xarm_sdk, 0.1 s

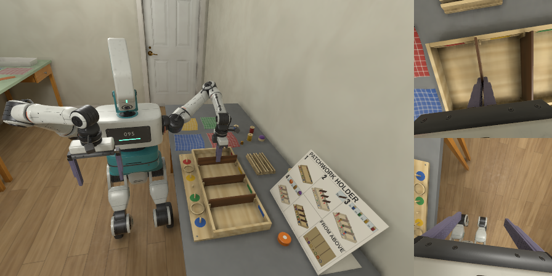R 430 -95 225, 0 0 -100, 0 -100 0, 128. L 205 460 59, 0 0 -100, 100 -6 0, 5. Base. Camera 1092 82 803, -80 27 -53, 28 96 7
right.set_servo_cartesian([430.3, -95.1, 225.1, -180.0, 0.0, 0.0])
right.set_gripper_position(850)
left.set_servo_cartesian([205.0, 460.1, 59.3, 180.0, 0.2, 86.3])
left.set_gripper_position(32)
base.move(0.0, 0.0, 0.0)

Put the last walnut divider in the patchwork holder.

left.set_servo_cartesian([205.0, 460.1, 52.3, 180.0, 0.2, 86.3])
left.set_gripper_position(0)
base.move(0.2, 0.0, 0.0)
